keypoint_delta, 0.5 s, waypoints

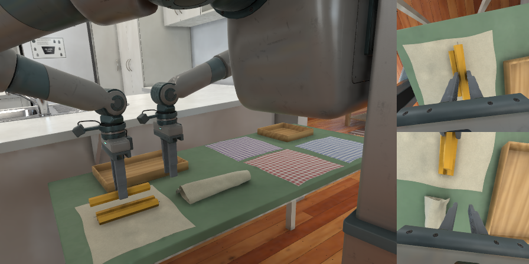R -110 350 843, 0 100 0, -52 0 86, 33. L -237 350 703, 0 100 0, -51 1 86, 24. Base. Camera 413, -1 25 97, 100 5 0

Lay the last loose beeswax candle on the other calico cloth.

R486501515 L510518503503500496498500504 B500500500
